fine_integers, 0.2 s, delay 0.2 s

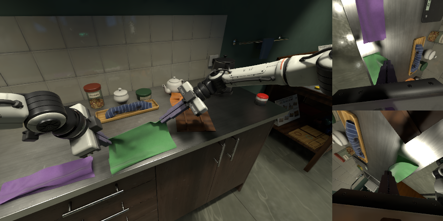R 597 -235 1010, 26 73 -63, -88 -8 -46, 2. L 573 -9 1002, 46 -30 -84, 89 8 45, 2. Base. Head -25 33. Camera 151 -38 1372, 76 -35 -55, -42 -91 0
59723,-23488,101013,-18238,13539,3222,222,57298,-859,100229,18116,18244,1533,205,0,0,0,-4361,5777

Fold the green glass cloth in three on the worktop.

61170,-23316,99257,-18095,13045,2510,399,58770,-706,98537,17844,17685,2245,397,-3,0,-1,-4365,5779
